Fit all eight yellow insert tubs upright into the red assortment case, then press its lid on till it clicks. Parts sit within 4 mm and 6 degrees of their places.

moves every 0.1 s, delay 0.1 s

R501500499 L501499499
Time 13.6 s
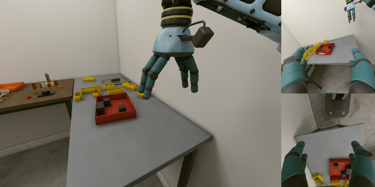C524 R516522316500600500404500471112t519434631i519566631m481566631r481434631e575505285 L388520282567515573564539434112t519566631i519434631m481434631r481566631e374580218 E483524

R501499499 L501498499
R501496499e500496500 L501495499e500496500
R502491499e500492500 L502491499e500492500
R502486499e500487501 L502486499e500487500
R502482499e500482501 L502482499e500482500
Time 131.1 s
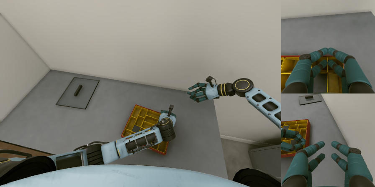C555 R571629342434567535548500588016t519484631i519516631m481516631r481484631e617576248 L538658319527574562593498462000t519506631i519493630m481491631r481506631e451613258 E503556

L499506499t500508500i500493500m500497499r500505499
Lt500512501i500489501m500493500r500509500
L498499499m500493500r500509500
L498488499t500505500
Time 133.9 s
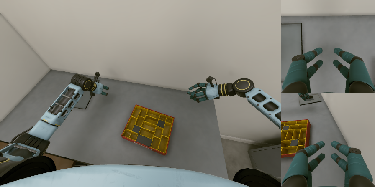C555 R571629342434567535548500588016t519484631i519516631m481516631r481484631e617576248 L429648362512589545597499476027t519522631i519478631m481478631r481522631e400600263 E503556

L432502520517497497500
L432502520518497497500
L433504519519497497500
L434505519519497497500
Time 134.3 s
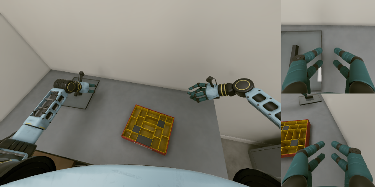C555 R571629342435567535548500588016t519484631i519516631m481516631r481484631e617576248 L408649369514578561598499479027t519522631i519478631m481478631r481522631e395598259 E503556

L435506518519497497500
L439507517517497498500
L446507515515497498500
L457509512512497499500
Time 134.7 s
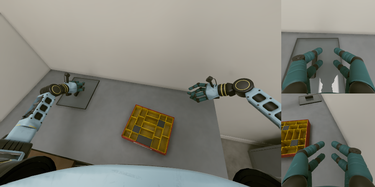C555 R571629342435567535548500588016t519484631i519516631m481516631r481484631e618576248 L388651376515564575598499481027t519522631i519478631m481478631r481522631e394597261 E503556

L468508509509498499500
L482506505506499500500
hold
hold
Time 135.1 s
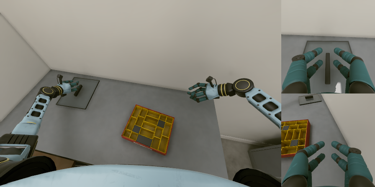C555 R571629342435567535548500588016t519484631i519516631m481516631r481484631e618576248 L379653378514557581599500483027t519522631i519478631m481478631r481522631e397597265 E503556

hold
hold
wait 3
L502499499
hold
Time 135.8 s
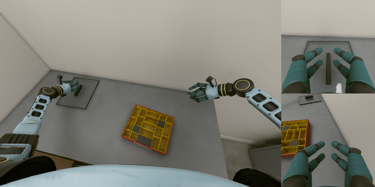C555 R571629342435567535548500588016t519484631i519516631m481516631r481484631e617576248 L379653378514557581599500483027t519522631i519478631m481478631r481522631e397597265 E503556

hold
hold
hold
L500506499
L500514498
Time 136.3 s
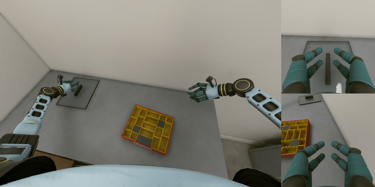C555 R571629342435567535548500588016t519484631i519516631m481516631r481484631e617576248 L380653378514557581599500483027t519522631i519478631m481478631r481522631e397597266 E503556

L500521498
L501524498
L500522499
L501518499t500495500i500505500m500505500r500494500
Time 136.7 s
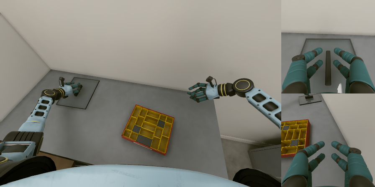C555 R571629342435567535548500588016t519484631i519516631m481516631r481484631e618576248 L380659378514557581598500483027t519522631i519478631m481478631r481522631e401598270 E503556

L501512499
L501508499t500495500i500505500
Lt500495500i500505500m500505500r500494500
Lt500495500i500505500m500505500r500494500
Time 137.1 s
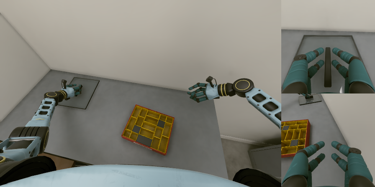C555 R571629342435567535548500588016t519484631i519516631m481516631r481484631e617576248 L380664378514557581599500483018t519517631i519483631m481483631r481516631e404598273 E503556

Lt500495500i500505500
Lt500495500i500505500m500499500r500499500
Lt500495500i500505500m500499500
Lt500495500i500505500
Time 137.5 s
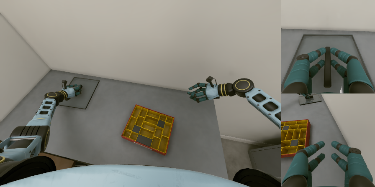C555 R571629342435567535548500588016t519484631i519516631m481516631r481484631e617576248 L380664378514557581599500483006t519511631i519488631m481484631r481514632e404598273 E503556

Lt500495500i500505500
L499498499t500496500i500505500
L499495498t500497499i500504498m500506498r500493498
L499490498t500491495i500515492m500518493r500482492
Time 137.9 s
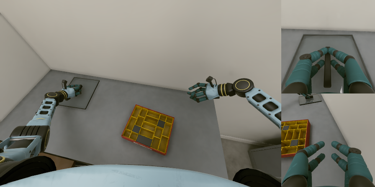C555 R571629342435567535548500588016t519484631i519516631m481516631r481484631e617576248 L380664378514557581599500483000t519506632i519492632m481483631r481514632e403598273 E503556

L500483499t500496497i500507496m500510497r500490496
L500479499t500499499i500503498m500505498r500495498
L501481498r500495498
hold
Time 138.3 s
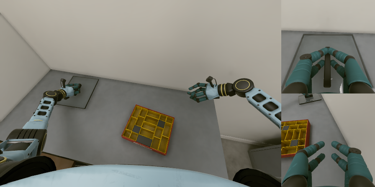C555 R571629342435567535548500588016t519484631i519516631m481516631r481484631e618576248 L380659378514558581599500483000t519506631i519493630m481484631r481513631e401598268 E503556

Li500503499
hold
hold
hold
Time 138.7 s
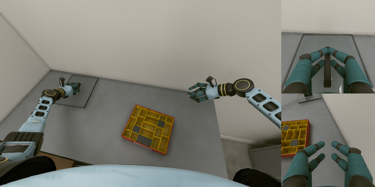C555 R571629342435567535548500588016t519484631i519516631m481516631r481484631e618576248 L380658378514557581599500483000t519506631i519493631m481484631r481513631e400598267 E503556

hold
L502487498500502500500
L506475495500504500500
L519466489500509500500e479493476
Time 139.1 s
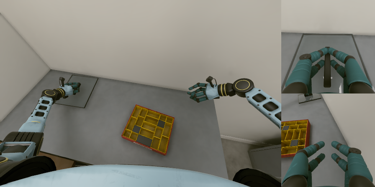C555 R571629342435567535548500588016t519484631i519516631m481516631r481484631e618576248 L380656378515557581598500482000t519506631i519493631m481484631r481513631e398598266 E503556

L533465480500514500500
L548472472500518499500
L557481467500521499500
L561489466500523499500
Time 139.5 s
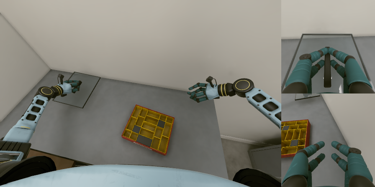C555 R571629342435567535548500588016t519484631i519516631m481516631r481484631e618576248 L391646372526558578595500468000t519506631i519493631m481484631r481513631e392596255 E503556

L563494465500524500500
L563497465500525500500
L563498464500525499500
L563499464500526499500
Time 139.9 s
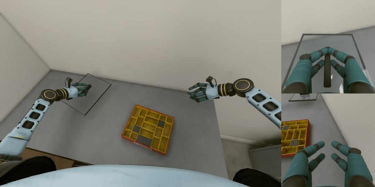C555 R571629342435567535548500588016t519484631i519516631m481516631r481484631e617576248 L411644361545558568583500445000t519506631i519493631m481484631r481513631e391597248 E503556

L562499465500526499500
L561499465500527499500
L561499466500527499500
L560499466500527499500
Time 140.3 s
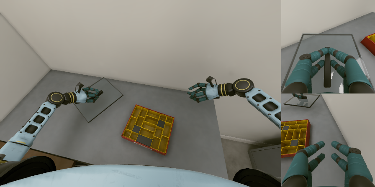C555 R571629342435567535548500588016t519484631i519516631m481516631r481484631e617576248 L432644349562558553564500423000t519506631i519493631m481484631r481513631e391598245 E503556

L560499466500526500500e503503506
L560499466500526500500e504503509
L560499466500526500500
L560499466500526499500
